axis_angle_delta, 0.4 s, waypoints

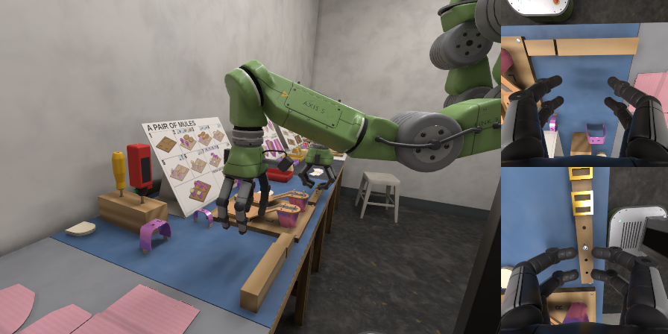R 423 -143 42, 0 0 -100, -100 3 0, 19, tips 19 -17 131, 18 17 131, -18 17 131, -18 -17 131. L 488 323 114, 0 -1 -100, 4 100 -1, 68, tips 19 42 147, 18 -42 147, -18 -42 146, -18 42 147. Base. Camera 286 757 347, 39 -88 -26, -91 -42 4

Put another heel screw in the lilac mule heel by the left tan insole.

right position: 0.0 0.2 -1.4; rotation: 0.66 0.75 -0.01 0.7; gripper: 1.9; thumb: 0.0 0.0 0.0; index: 0.0 0.0 0.0; middle: 0.0 0.0 0.0; ring: 0.0 0.0 0.0
left position: 0.0 0.0 0.0; gripper: 6.8; thumb: 0.0 0.0 0.0; index: 0.0 0.0 0.0; middle: 0.0 0.0 0.0; ring: 0.0 0.0 0.0
base: 0.0 0.0 0.0
